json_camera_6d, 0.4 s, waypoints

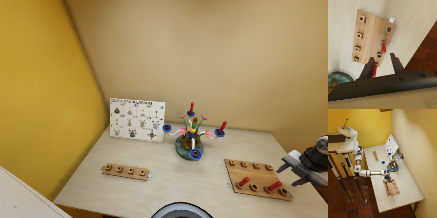R 539 297 477, -1 79 62, 42 57 -71, 45. Base. Camera 1484, 0 -79 -62
{"arm": {"position": [0.539, 0.297, 0.477], "rotation": [0.910, -0.249, 0.333, 0.415, 0.565, -0.713], "gripper": 0.045}, "base": [0.000, 0.000, 0.000]}

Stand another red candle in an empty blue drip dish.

{"arm": {"position": [0.542, 0.361, 0.522], "rotation": [0.909, -0.262, 0.323, 0.416, 0.559, -0.718], "gripper": 0.045}, "base": [0.000, 0.000, 0.000]}
